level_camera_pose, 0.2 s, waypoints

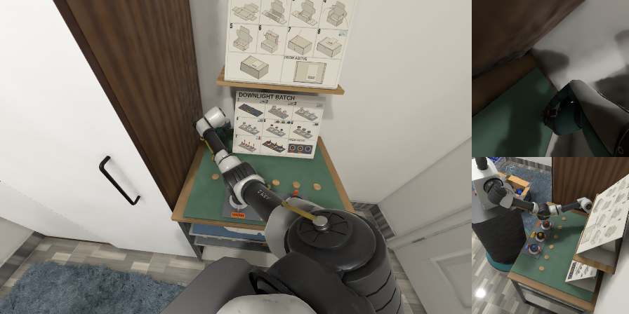R -46 546 699, 25 97 7, -9 -5 99, 0, tips 13 36 124, 17 57 125, 6 44 69, -10 40 61, -21 39 55. Base. Head -43 42. Camera 589, 3 72 70, 100 -4 0
R489637425525597507491495599000t500500500i500500500m500500500r500500500l500500500 B500500500 E500500

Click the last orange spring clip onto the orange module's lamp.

R487632423524596511476495597001t505527488i504473487m500500497r500500498l500501498
